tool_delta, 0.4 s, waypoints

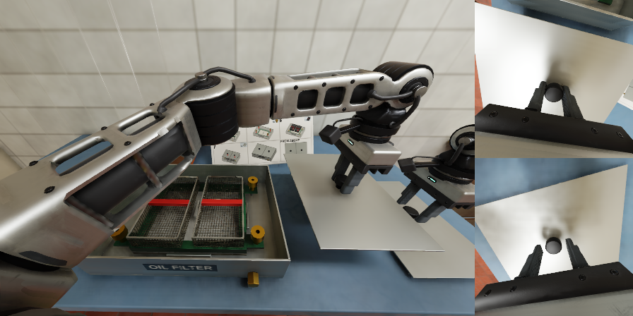R 464 355 263, 0 100 0, 1 0 100, 46. L 243 260 266, 0 100 0, 3 0 100, 31. Base. Head 19 36. Camera 400, 0 58 81, 100 0 0

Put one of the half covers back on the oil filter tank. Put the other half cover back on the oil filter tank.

R500500518500500500500 L500500498500500500490 B500500500
